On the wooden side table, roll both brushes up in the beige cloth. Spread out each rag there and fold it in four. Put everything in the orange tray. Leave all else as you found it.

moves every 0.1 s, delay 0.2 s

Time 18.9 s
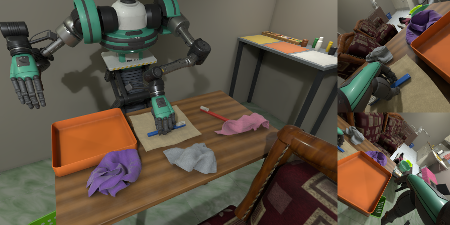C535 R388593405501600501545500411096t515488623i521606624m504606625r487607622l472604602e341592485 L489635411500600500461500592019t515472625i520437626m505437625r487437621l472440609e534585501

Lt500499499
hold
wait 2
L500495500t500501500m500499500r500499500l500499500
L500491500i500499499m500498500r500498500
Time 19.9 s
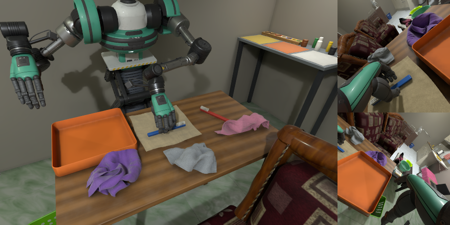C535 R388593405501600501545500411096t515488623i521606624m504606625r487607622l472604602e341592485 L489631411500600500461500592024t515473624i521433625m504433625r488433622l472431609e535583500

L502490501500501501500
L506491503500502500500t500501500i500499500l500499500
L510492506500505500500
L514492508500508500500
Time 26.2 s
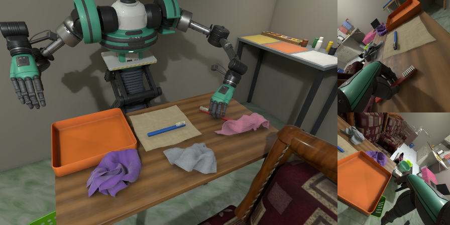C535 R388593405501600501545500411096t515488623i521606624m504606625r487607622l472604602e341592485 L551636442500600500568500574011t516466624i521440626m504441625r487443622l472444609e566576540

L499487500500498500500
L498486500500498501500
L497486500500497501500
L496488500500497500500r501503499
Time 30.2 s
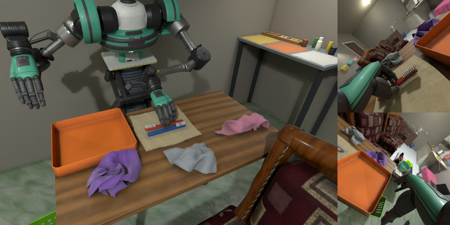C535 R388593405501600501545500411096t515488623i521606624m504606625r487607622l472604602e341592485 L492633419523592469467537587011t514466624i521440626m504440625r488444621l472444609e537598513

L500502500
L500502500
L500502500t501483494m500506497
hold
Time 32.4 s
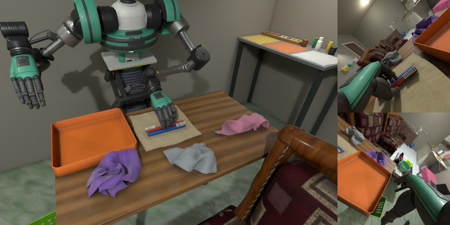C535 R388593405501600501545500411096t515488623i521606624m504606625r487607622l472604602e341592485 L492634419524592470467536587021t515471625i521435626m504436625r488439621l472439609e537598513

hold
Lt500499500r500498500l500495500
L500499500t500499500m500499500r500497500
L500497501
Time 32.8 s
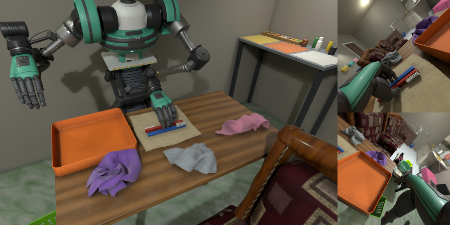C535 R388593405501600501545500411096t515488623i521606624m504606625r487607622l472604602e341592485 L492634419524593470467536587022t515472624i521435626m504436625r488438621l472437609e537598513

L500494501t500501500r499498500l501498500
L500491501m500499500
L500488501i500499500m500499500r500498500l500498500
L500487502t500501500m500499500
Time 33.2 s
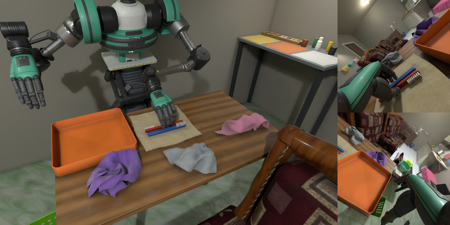C535 R388593405501600501545500411096t515488623i521606624m504606625r487607622l472604602e341592485 L492632419524592470467537587022t515472624i521435626m504435625r487435622l473432609e537598513

L502485502500500501500t500502500i500498500m500498500r500498500l500498500
L510483501502501503500t500503500i500498500m500497500r500498500l500498500
L520480501505502505500t500502500m500498500
L533478501508503508500t500503500i500497500m500497500r500497500l500497500e525483511
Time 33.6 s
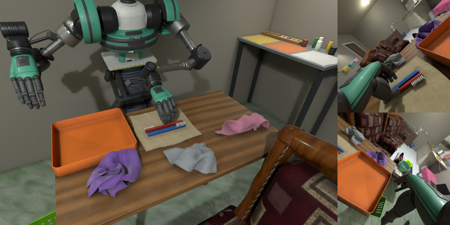C535 R388593405501600501545500411096t515488623i521606624m504606625r487607622l472604602e341592485 L493626420522593471467535587026t515474624i521433626m504433625r488432622l472430609e539596513

L542476502510504510500l500498500e529480514
L544477502510503510500t500504500i500496500m500496500r500496500l500496500e528480515
L538482502509503509500
L524488501506502506500
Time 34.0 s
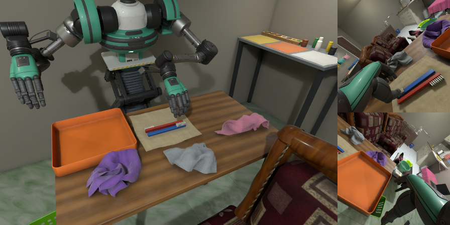C535 R388593405501600501545500411096t515488623i521606624m504606625r487607622l472604602e341592485 L506618420511597481467522592031t515476624i521430626m504430625r488430622l472428609e547591517

hold
hold
hold
hold
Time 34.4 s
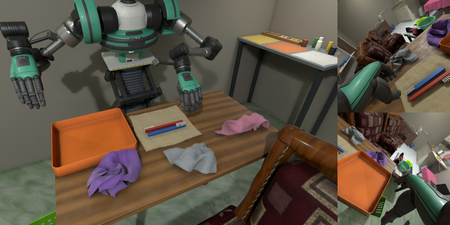C535 R388593405501600501545500411096t515488623i521606624m504606625r487607622l472604602e341592485 L514614421504599487468513594036t515479624i521428626m504428625r488427622l472425609e553587520

R511500500t500503501i500498501m500499500r500497500l500498501 L501500500
R522501499500499500500t500513503i500493502m500496500r500494500l500496502 Lt500499500i500501500m500501500l500501500
R530502499500498500500t500504501i500496501m500495500r500496500l500497502 L502501499500501501500
R533503498500498499500t500504500i500495500m500495500r500495500 L502501498r500501500
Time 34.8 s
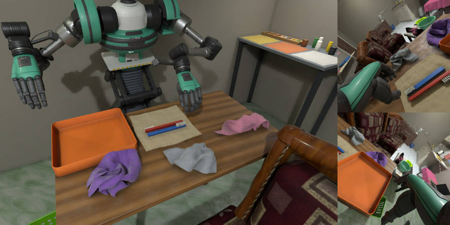C535 R392593404500600501546501411096t515492624i521603625m504605625r488603622l472602603e341591483 L514615421504599487468513594036t515479624i521428626m504428625r488427622l472425609e553587520

R536505498500498499500m500495500 L503501498501502501500
R538506498500498499500t500508501i500496501m500498500r500495500l500496502 L502500498
R541507498500498499500t501522502i500489502m500494501r500496500l500495502 L502501498501502501500
R543507498500498498500t500503500i500496500m500496500r500496500l500498501 L502501498t500499500m500501500r500501500l500501500
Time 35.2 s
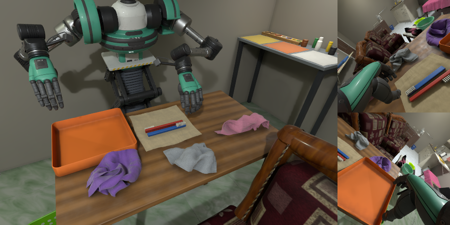C535 R404595404501600501548501412088t515496624i521598625m504599625r488599622l472601604e340587478 L515615420502599488470512595034t515478624i521429626m504428625r488428622l472426609e553587520

R543508498500497498500t500498499i500500499m500495500r500496500l500499501 L503501497501502501500
R542509497t499494498i500502498m500496499r500495500l500496502 L503501497i500501500
R540510497500498499500t500499499i500498499m500495500r500495500l501497501e515492474 L502501497501502501500
R541510496500498498500t500502500i500496500m500495500r500496500l501495502e528520475 L502502497501502502500m500501500
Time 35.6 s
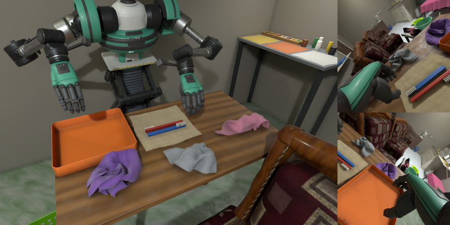C535 R423599403502600502551501414076t515503625i521593626m504593625r488593622l472596607e340573466 L516616419501599489472510595033t515477624i521429626m504429625r488429622l472427609e553586520

R545511497500497498500t500504500i500494500m500495500r500496500l500495502 L502502496501502502500
R545511496500497499500t500505500i500496500m500499500r500495500l500495501 L503503496501502501500t500499500i500501500r500501500l500501500
R544511496500497499500t500499500i500499500m500499500r500499500 L503502496501502501500
R543512497t500503500i500496500m500495500r500496500l500497500 L503503497
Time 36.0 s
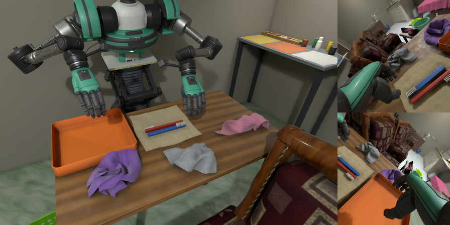C535 R441603401503600503554501416066t515506625i521587625m504588625r488587622l473588609e354583456 L517617418499600491475508596032t515477624i521430626m504430625r488429622l472427609e553586520

R541513497500498499500t500504500i500494500m500495500r500495500l500496500 L502503497501502501500
R538513497500498499500m500495500l500496500 L502503496502502501500
R537514496500498499500t500504500i500495500m500495500r500495500l500496500 L503505495502502501500
R537516496499498499500t500504500i500495500m500495500r500495500l500497500 L502507495502502501500
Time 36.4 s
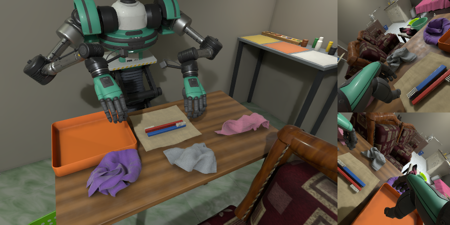C535 R457608400504600504557501418058t515510625i521582625m504583625r488582622l473583610e369590450 L518618416497600493477506597031t515476624i521430626m504430625r488430621l472428609e552586519

R538519495500497499500t500504500i500495500m500495500r500495500l500496500 L502511494502502501500
R539522495500497499500t500505500i500495500m500495500r500495500 L502513492502502502500
R537524495500498499500t500504500i500495500m500495500r500496500l500497500 L502516492501502502500
R534524495500498499500t500504500i500495500m500495500r500496500l500496500 L502517492501502501500
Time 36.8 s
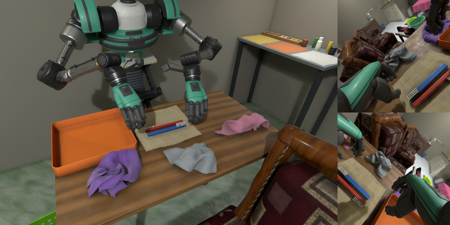C535 R473616398504600504560501420047t515514625i521576625m504577625r488576622l473579609e382595447 L518622414495600496480503598031t515476624i521430626m504430625r488430621l472428609e551586517

R526523496t500505500i500496500m500495500r500496500 L501515494501502501500
R518520497t500505500i500497500m500496500l500496500 L500513496
R509518499499500499500t500505500 L501512498501500500500
R503515500t500505499i500497500r500499500l500498500 L500510499
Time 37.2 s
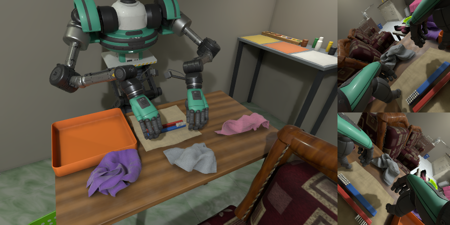C535 R484626396505600505561501421036t515520625i521571625m504571625r488571622l473574609e392597448 L519629411493600498482501598031t515476624i521430626m504430625r488430621l472428609e549588516

R500514500t500501500i501500500l499500500 L500508500
R499513500t500504500i500499500m500499500r500499500l500499500 L499507501
R500511500t500508498i500496499m500497499 L500507500
R500507500t500501500i499500500m500499500 L500505500
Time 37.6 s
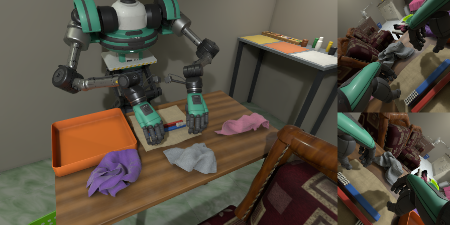C535 R485632396505600504561500421031t515524624i521569625m504570625r488570622l472573609e392599449 L519632411494600499482500598031t515476624i521430626m504430625r488430621l472428609e548589516

R500504500i500501500 L500503500
hold
hold
hold
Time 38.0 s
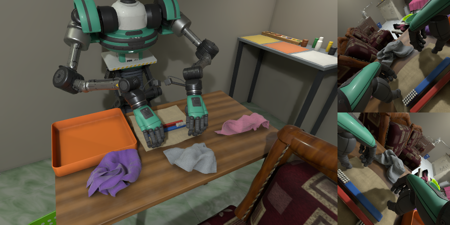C535 R485634396505600504561500421029t515525624i521569625m504569625r488570622l473572609e392600450 L519634411494600499482500598031t515476624i521430626m504430625r488430621l472428609e548590516

R500500500 L500500501499501500500
R499501501 L499501501
R499503501499500499500 L499502502499500500500
R499503501 L499502502499500500500
R499503501499499499500 L499502502498500500500
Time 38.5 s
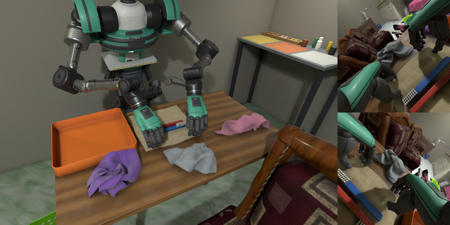C535 R485634396506600504561499421029t515525624i521569625m504569625r488570622l473572609e391600450 L519634411494600498483501598031t515476624i521430626m504430625r488430621l472428609e548590517

R500501501499499499500 L499502501
hold
hold
hold
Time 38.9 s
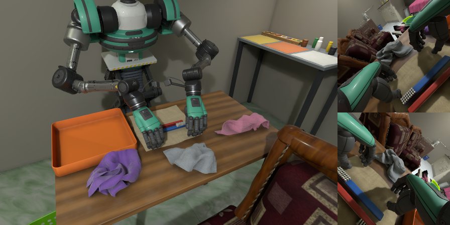C535 R485635396507600503562498421029t515525624i521569625m504569625r488570622l473572609e390601451 L519635411494600496483503598031t515476624i521430626m504430625r488430621l472428609e548591518

R500501500 L500500500
L500501500
R500502501 L500502500
R500503501 L500503500
R500503500 L500503500
R500503500 Lt500499500
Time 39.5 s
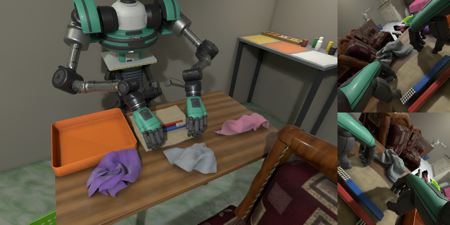C535 R485636396507600503562498421029t515525624i521569625m504569625r488570622l473572609e390601451 L519636411494600496483503598031t515476624i521430626m504430625r488430621l472428609e548591518

R501503500
R501503500 L500504501
R500504500
L500503500
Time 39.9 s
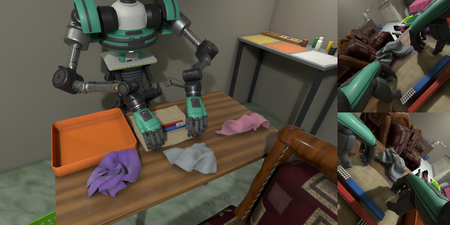C535 R485637396507600502562497421029t515525624i521569625m504569625r488570622l473572609e390601451 L519636411494600496483503598031t515476624i521430626m504431625r488430621l472428609e548591518

Rt501503500i500499500m500499500r500496500l500496500 Lt501496499i500504499m500501500r500505500l500505500
Rt501512497i500495499m500497499r500494500l500494500 Lt501488497i499508498m500503499r500507500l500507500
R500503499t502520494i500490497m500495498 L500504500t502481495i499511497m500505499
Rt502521493i500490497m500494498l500497500 Lt501483495i499509498m500505499
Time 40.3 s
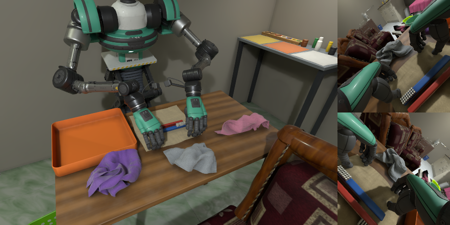C535 R485637397507600503562498422025t515527624i521568625m504568625r488567622l473569610e390601451 L519636411494600496483503598024t515472623i521434625m504431625r488434622l472432609e548591518

Rt501510497i500495499r500498500l500498500 Lt499509502i500494501m500499501r500496500l501496500
R499502500t500498502i500500501m500499501r500498500l500498500 Lt499515504m500497502
R500500500t499494503m500500501r500497500l500497500 L500500500500500500500i501492502l500496500
Rt499496502m500499501r500497500l500497500 Lm500496503
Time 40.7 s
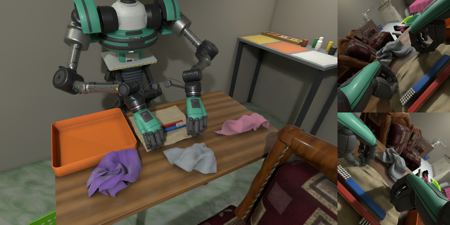C535 R485638396507600502562497422002t516544619i521559623m504562623r488563622l473565610e390602451 L519636411494600495483503598018t515468623i520435625m504435624r488433622l473431609e548591518

Rt500500501i500499501l500497500 Lt499505501
R500500500t500501500i500499500m500498500r500498500 Lt499505501
Rt500502500i500498500r500498500l500498500 Lm499495501
Rt500499501m500499501r500498500 Lt500503501m499495501
Rt500497501i500501500 Lt500503501
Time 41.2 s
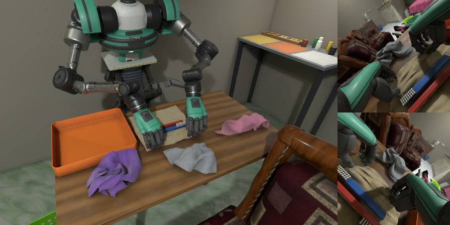C535 R485637396507600502562498421004t516541621i521559624m504561624r488560622l472561610e391602451 L519636411494600495483504598026t515474624i521432625m504434625r488432622l472430609e548591518

Rt500496502i500501501r500498500l500499500
Rl500498500
Rt499497501i500501501 Lm500498501
Rr500499500
Rl500499500
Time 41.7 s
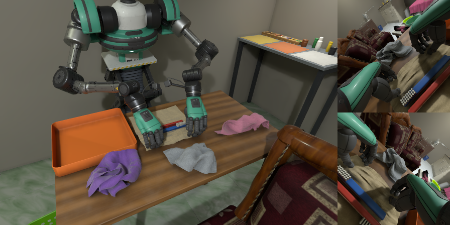C535 R485637396507600502562497421007t516538623i521560625m504560624r488557622l472559610e391601451 L519636411494600495483504598027t515474624i521432625m503431626r488432622l472430609e548591518

Rt500498501 Lm501499501
hold
Rt500498501 Lt500497499i500502499m500501499r500504500l500505500
R500502500t500496501i500501500m500501501r500503500l500503500 Lt501487497i500507498m500504498r500506500l500506500
R500503500t499494501i500502501m500502501r500506500l500507500 L500503501t502480494i499510497m500506498
Rt499493501m500503501r500507500 Lt502477492i499511497m500507498
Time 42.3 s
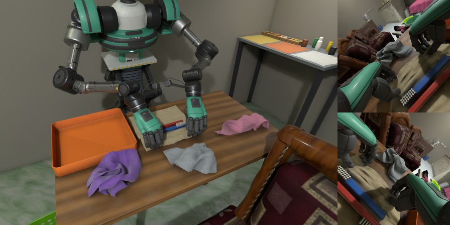C535 R485637396507600502562497421008t516537624i521561625m504560625r488557622l472558610e391601451 L519636411494600495483504598022t515471624i521435625m504433625r488435622l472434609e548591518

Rt499493501i500502500m499504501l500505500 L500502500t501486495r500502500l500502500
Rt500493501 Lt500498500i500502500m500502500r500502500l500502500
Rt500493501m499503501 L500502500t499505503i500500501m500500501r500502500l500503500
L500503500t499507503i500499501r500503500l500503500
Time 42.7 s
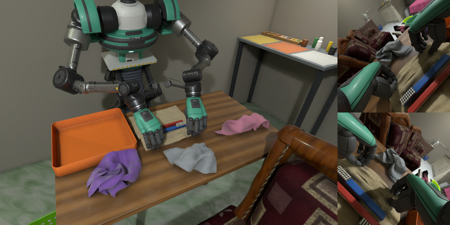C535 R485637396507600502562497421014t515533624i521563625m504562625r488564622l472565610e391601451 L519637411494600495483504598000t517453619i520442623m504439623r488439621l472437609e548591518

Rt500494501 Lt499507503i500499501
Rm500503501 Lt499506502i500498501m500499502r500502500l500502500
Rt500501500i500498500m501500500r500496500l500496500 Lt500505502
Rt501511497i500494498m500497499r500494500l500494500 Lt500506502i501497501m500498502r500498500l500498500
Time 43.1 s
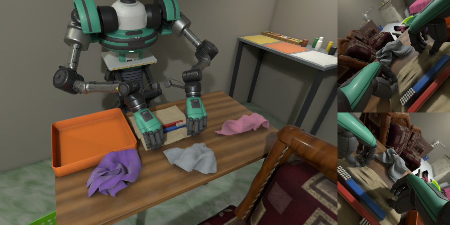C535 R485637396507600502562497422016t515532624i521563625m504563625r488564622l472566610e391601451 L519637411494600495483504598005t516460622i520442624m504440623r488442621l472440609e548591518

Rt502521493i499489496m500494498 Lt500508502i501495501m500496502r500494500l500494500
Rt502522492i499489496m500494498 Lt499509502r500493500l501493500
Rt501513495r500498500l500498500 Lt499509502i500496501m500496502
R500502499t499485505i501506503m500505503r500504500l500504500 Lt499510502m499496502r500498500
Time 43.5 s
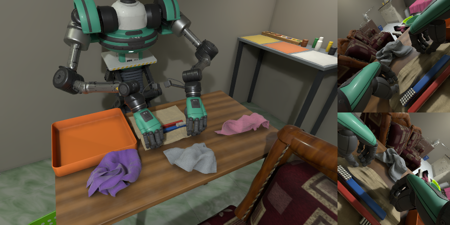C535 R485638397507600502562497422000t516545620i521556623m504558623r488558622l472560610e391602451 L519636411494600495483504598010t516463623i521438625m504439624r488438621l472436609e548591518

Rt499486505i501504502m500505503r500504500l500503500 L500504501t499508502i500501500m499498502r500501500l500501500
R500503500i501505502 Lt499508502m499497502r500502500
Rt500498501i500502500m500503501r500498500l500497500 Lt500499500i500503499m500499500r500505500l500505500
Rt501504499i500498499m500501500r500495500l500495500 Lt501488497i499507498m500502499r500506500l500506500
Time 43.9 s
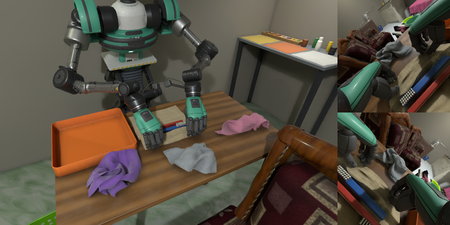C535 R485637396507600502562497421005t515539623i521559625m504558624r488561622l472563610e391602451 L518636411494600495483504598014t515467624i521437625m504439625r488436621l473434609e548591518

Rt501509497i499495498m500499500 L501503501t502479492i499511496m501505498
R500503499t502513496i499492498m500497500 L501503500t502479491i499511496
Rt502517493i499490497m500496499 Lt502485493i500509497m500505499r500502500l500502500
Rt502516493i500491497r500499500 L500502500
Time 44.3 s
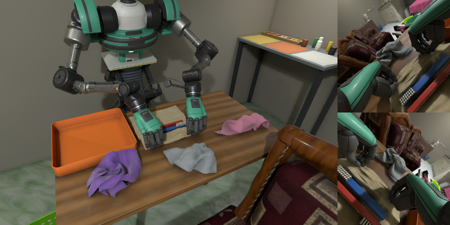C535 R485638396507600502562497422000t516545621i521556624m504557623r488556622l472558610e391602451 L519637411494600495483504598000t515452619i520444623m505442623r488442621l473440609e548591518

Rt502513494m500497500r500498500l500499500
R500500500t500488504i500503502m499503503r500502500l500503500 L500500500t502491496m500503499r500502500l500502500
Ri500503502 Li499509497
Rm499504503 Lm500503500
Ri500503501m500505502 Li499510497r500501500l500501500
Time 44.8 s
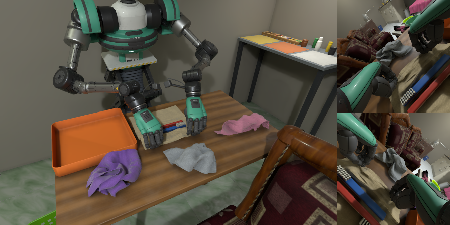C535 R485637396507600502562497421000t515544622i521557625m504555624r488556622l472559610e391602451 L519637411494600495483504598000t515450619i521444624m504444623r488444621l472442609e548591518

Rt500496501m500505502 Lt503490496l500501500
Rt500496501 Lt503491496m500503499r500501500
Rt499497501i500500501m500503502l501498500 Lt502496499i500507498m500501500r500502500l500502500
Rt500502501i500494500m500497501r500495500l501494500 Lt501502502i500504499m500500501
Rt500503500i500493499m500496500 Lt501504502i500502499
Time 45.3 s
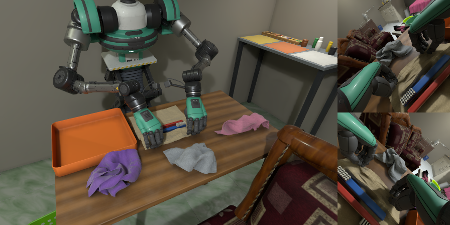C535 R485637396507600502562497421005t515538624i521559626m504557625r488558622l472561610e391601451 L519636411494600495483504598000t515450619i521444624m504445623r488446621l472444609e548591518

Rt500504500i500492499m500495500r500495500l500494500 Lt501504502i499502500m500499501r500501500l500501500
Rt500505500i500493499m500495500r500495500l500494500 Lt501505502i500501500
Ri500494499m500496500r500495500l500494500 Lt500505502
Rt500506500m500495500r500495500
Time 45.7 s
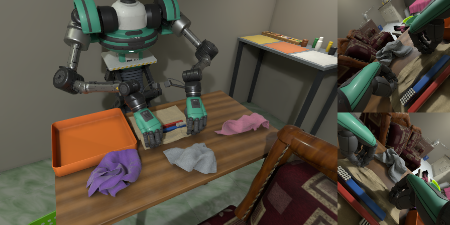C535 R485637396507600502562497421000t515540624i521552626m504553625r488553622l472554610e391601451 L519636411494600495483504598000t515455622i521444625m504446624r488448621l472446609e548591518

Rt500507499m500496500 Lt500503501i500499500l500501500
Rt501509497i499494498m500499499
Rt502521491i498488495m500496497 Lt500502501m500498501
Rt503530486i498483492m501494496 Lt500502501
